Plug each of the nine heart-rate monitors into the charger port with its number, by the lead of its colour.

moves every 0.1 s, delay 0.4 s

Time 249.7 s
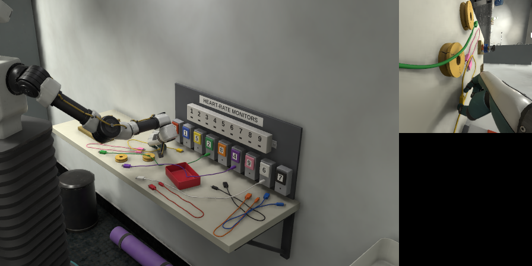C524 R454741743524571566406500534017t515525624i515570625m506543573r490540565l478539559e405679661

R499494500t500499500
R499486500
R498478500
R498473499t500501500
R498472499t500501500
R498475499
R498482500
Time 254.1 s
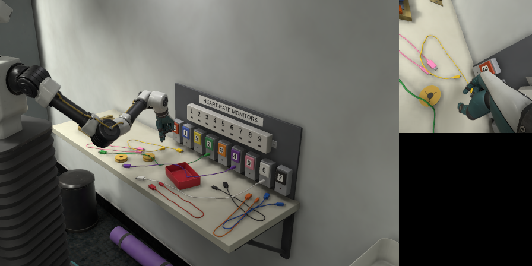C524 R459719724503597476518523596013t515527624i515567626m506544574r490540566l479539560e406679651

R501497495499514499500
R500498495500512499500
R500498495500511499500
R500497497500507499500
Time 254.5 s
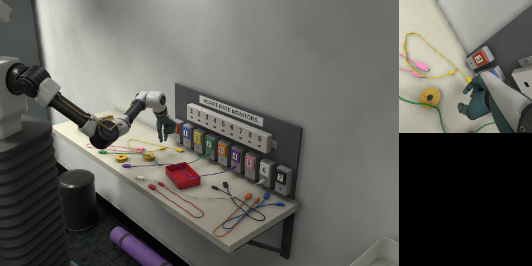C524 R460718721496597474543525587013t515527624i515567626m506544574r490540566l479539560e405680649

R499497499
hold
R499499500500500500500
hold
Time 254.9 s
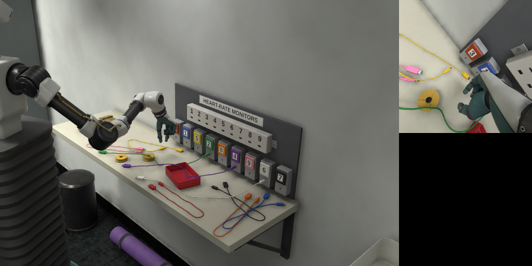C524 R461718719492596475558525577013t515527624i515567626m506544574r490540566l479539560e405681648

R499498499500503500500
R499497497500508499500
R500497495501512499500
R500497495501514498500
R501497494501515498500
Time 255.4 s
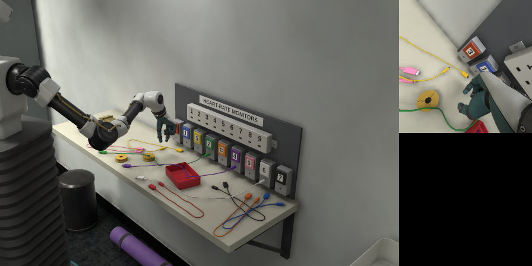C524 R461718719492597475561525575013t515527624i515567626m506544574r490540566l479539560e405681648

R500497493501517498500
R501497492502519497500
R501497492503519496500
R501497492503519496500
